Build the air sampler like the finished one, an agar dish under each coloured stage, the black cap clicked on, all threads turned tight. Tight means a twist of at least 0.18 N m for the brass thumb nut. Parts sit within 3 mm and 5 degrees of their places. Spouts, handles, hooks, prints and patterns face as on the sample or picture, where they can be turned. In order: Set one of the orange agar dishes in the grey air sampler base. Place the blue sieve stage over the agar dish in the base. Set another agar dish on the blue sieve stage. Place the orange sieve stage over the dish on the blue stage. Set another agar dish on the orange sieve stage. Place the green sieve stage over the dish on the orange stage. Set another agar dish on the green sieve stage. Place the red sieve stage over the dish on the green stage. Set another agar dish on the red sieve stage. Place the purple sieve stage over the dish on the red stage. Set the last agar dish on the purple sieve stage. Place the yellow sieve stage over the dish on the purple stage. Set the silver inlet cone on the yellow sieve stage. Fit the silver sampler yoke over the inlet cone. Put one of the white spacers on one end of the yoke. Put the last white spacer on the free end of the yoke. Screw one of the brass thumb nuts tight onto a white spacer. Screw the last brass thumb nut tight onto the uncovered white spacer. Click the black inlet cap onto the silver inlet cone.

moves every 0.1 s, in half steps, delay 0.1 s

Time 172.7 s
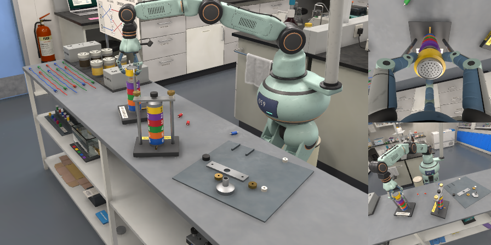C526 R439644676500600500477500403055t500465646i531518646m469518646e525580677

R500526500i486491496
R500528500
R500522500
R500516500
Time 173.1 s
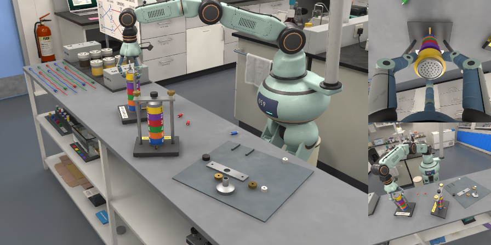C526 R439650676500600500477500403055t500465646i532518647m470518646e525581677

R500516500
R500512500
R500508500
hold
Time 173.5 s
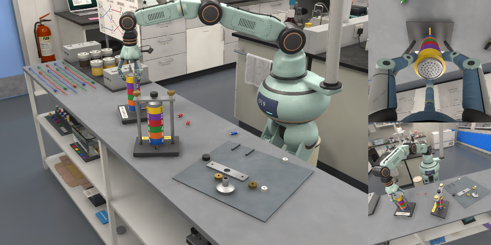C526 R439653676500600500477500403055t500465646i532518647m470518646e525581677

hold
R500500500
hold
Rt500508498i488494497m510494497
Rt500503499i496498499m504498499
Rt500499500i501500500m499501500
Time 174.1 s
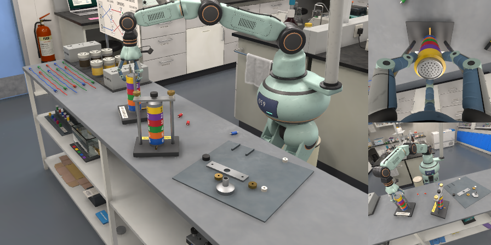C526 R439653676500600500477500403056t500465646i532518647m469518646e525582677

Rt500497500i503501500m498502500
Rt500495500i504502500m496503500
Rt500494500i504503500m495503500
Rt500496500m497501500
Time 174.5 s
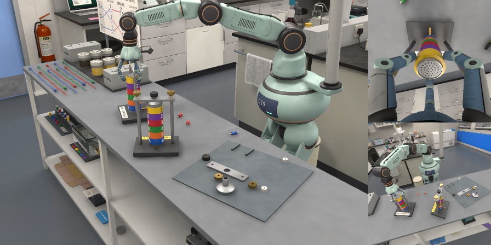C526 R439653676500600500477500403065t500460646i536520647m465521646e525581677

Ri501501500
Rt500498500i502501500m498501500
R500496500t500498500
R500490500
R500478500
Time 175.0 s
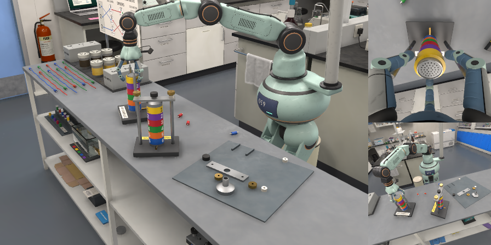C526 R439652676500600500477500403071t500457646i538521647m463522646e525581677

R501462499
R507442493
R513426482500498500500
R527420465
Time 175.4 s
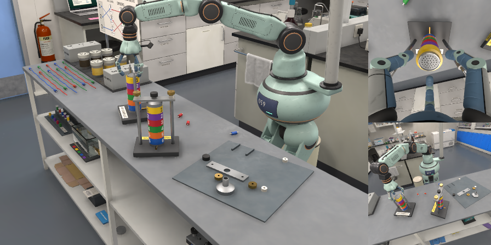C526 R439642674500600500477500403071t500456646i538522647m462522646e527576676

R539424446500498500500
R550438429500496500500
R556452419
R559466413
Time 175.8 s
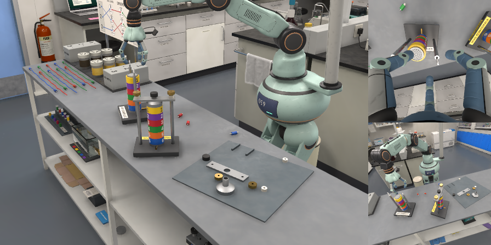C526 R449627662499600500479500402071t500456646i538522647m462522646e537560670

R559478410499498499500
R557488406
R557496403
R556504402
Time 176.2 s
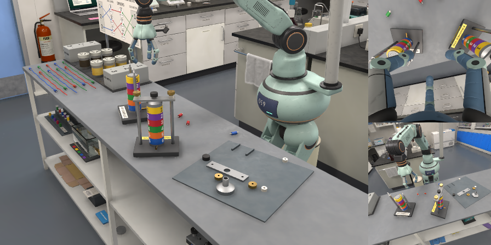C526 R460623644499600500480500402071t500456646i538522647m462522646e544552664

R553508402500502500500
R553508402
R554508403
R557508403
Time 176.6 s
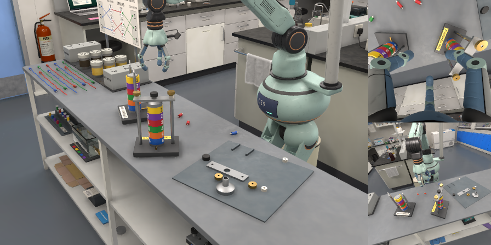C526 R472624623499600500479500402071t500456646i538522647m462522646e551547655

R557508403499500499500
R557512403
R556516404
R554524406
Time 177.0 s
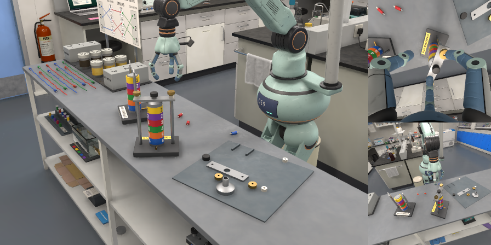C526 R486627599500600500479500402071t500456646i538522647m462522646e558547644

R555532409
R553542413499502499500
R551548416
R549556417
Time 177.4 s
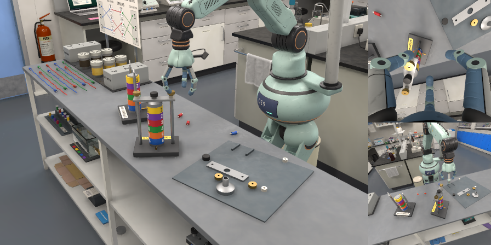C526 R498635579500600501478501402071t500456646i538522647m462522646e560552634

R546560418
R548562419
R546564420
R546564420499502501500
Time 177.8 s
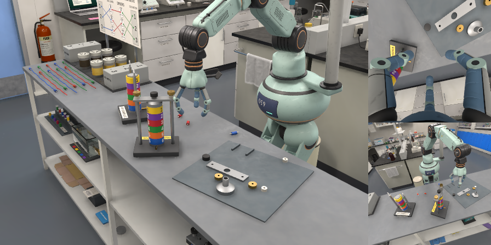C526 R507646563500600501478501402071t500456646i538522647m462522646e561559625

R547564423
R548566422
R545566422
R545566422
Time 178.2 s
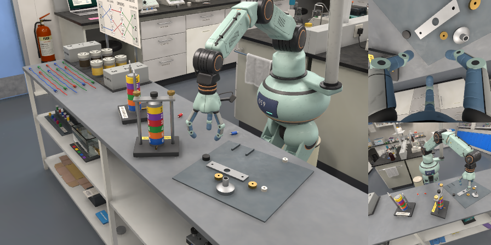C526 R517660546499600501477501403071t500456646i538522647m462522646e564571613

R545566422499500499500
R541562426
R539558435497500500500
R528546452
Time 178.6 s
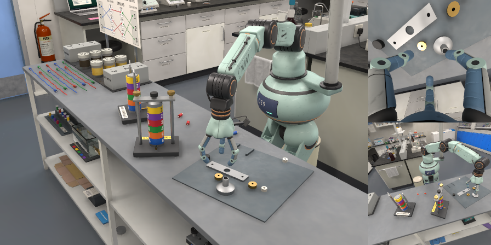C526 R527676527500600501477501403071t500456646i538522647m462522646e569598600

R517532470496500502500
R508516486
R501504496
hold
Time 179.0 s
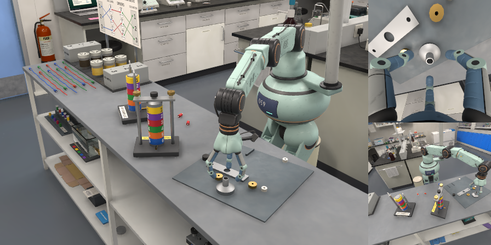C526 R531682522499600499477499403071t500456646i538522647m462522646e571605598

hold
R497522500
R497544500499500501500
R497548500
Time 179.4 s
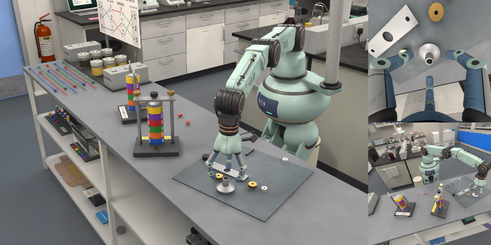C526 R531685522499600499477499403071t500456646i538522647m462522646e570608598

R497542500
R499534499497500500500
R500526500t500505500i495498500m504497500
R500512500
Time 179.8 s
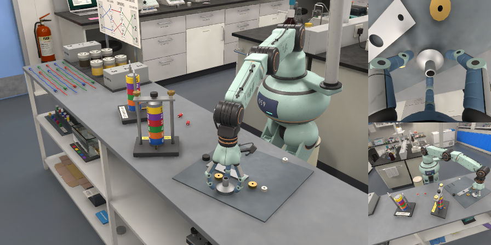C526 R530694522499600497477497403071t500456646i538522647m463522646e570612598

R500510500t500505500i495498500
Rt500505500i495497500m504498500
Rt500505500i496497500m504498500
Rt500505500i495497500m504498500
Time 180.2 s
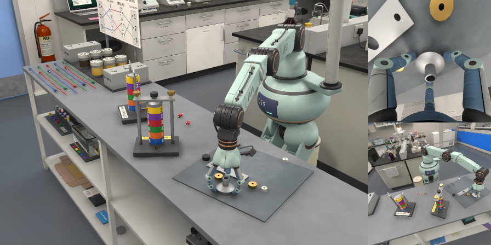C526 R530695522499600497477497403059t500463647i532519647m467519646e570613598

Rt500502499i497498499m502499499
Rt500506498i491495497m508495498
Rt500510497i486492495m513492496
Rt500511497i485492495m515492496
hold
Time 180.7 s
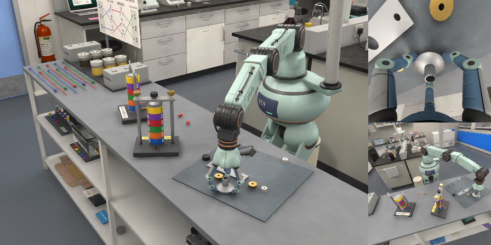C526 R530695522499600497477497403056t500465646i531518646m468518646e570613598

R500496500i486492496m514493496
R499484504
R496468510503500500500
R487448523504500498500
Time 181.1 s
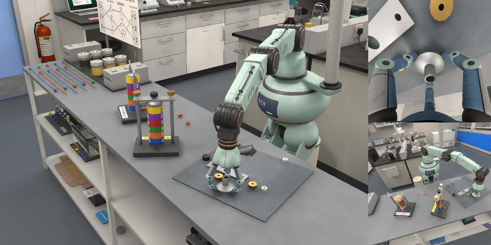C526 R530694522499600497477497403055t500465646i531518646m469518646e570611598

R479434538504500498500
R471422552
R468420561501502499500
R467420565
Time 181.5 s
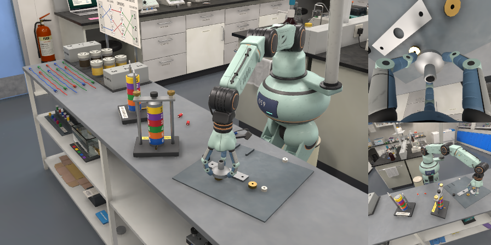C526 R525679531499600499477499403055t500465646i531518646m469518646e566587605

R463422567
R463426569
R462430571
R460428572
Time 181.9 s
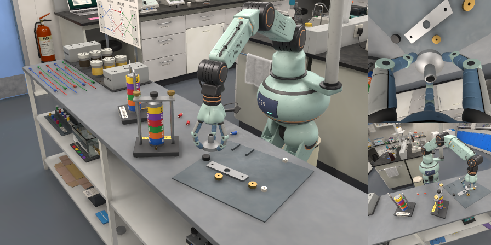C526 R517662546500600499476499403055t500465646i531518646m469518646e564569615

R459430571
R459430571
R460430572
R460432572
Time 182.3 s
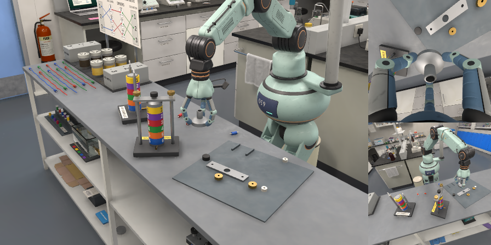C526 R508647562500600499476499403055t500465646i531518646m469518646e562556626

R459436574
R456440577
R454444580
R449452584
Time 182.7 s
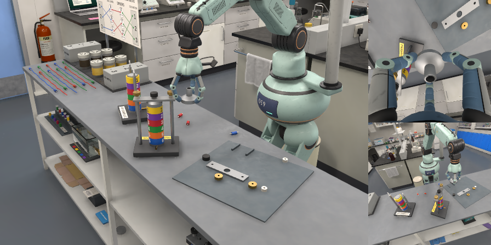C526 R499633578500600499476499403055t500465646i531518646m469518646e561549637

R448464585
R447476587
R443482589
R441490590
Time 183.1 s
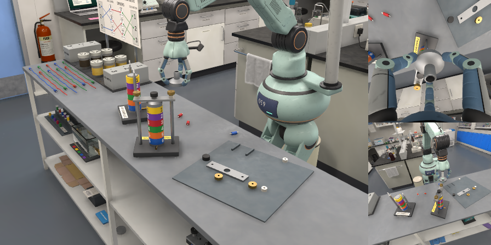C526 R488626597500600499476499403055t500465646i531518646m469518646e558546646

R441496590
R441498590
R443498589501500501500
R443500591
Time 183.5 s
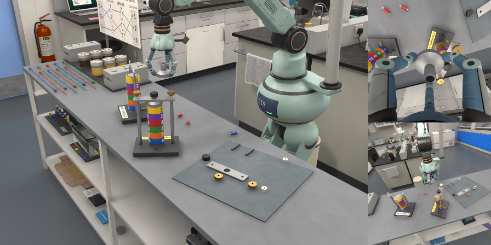C526 R475625617500600499476499403055t500465646i531518646m469518646e552547654

R441500590
R441500590
R441498590501502501500
R443500589
